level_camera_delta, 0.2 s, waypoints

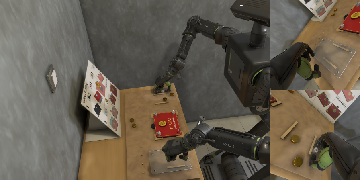R 63 982 1267, -1 100 0, -100 -1 -4, 16, tips 17 25 106, 17 69 107, 6 43 74, -10 41 66, -21 39 60. L 71 884 682, 0 100 1, 93 0 -37, 17, tips 17 -24 107, 17 -69 107, 6 -44 74, -10 -40 66, -22 -39 59. Base. Camera 992, -7 59 80, 99 11 0

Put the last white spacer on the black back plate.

R500503499500500500499t500499501m500500499r500500500l500500500 L500500500500500500501t500500500i500500500m500500500r500500500l500500500 B500500500
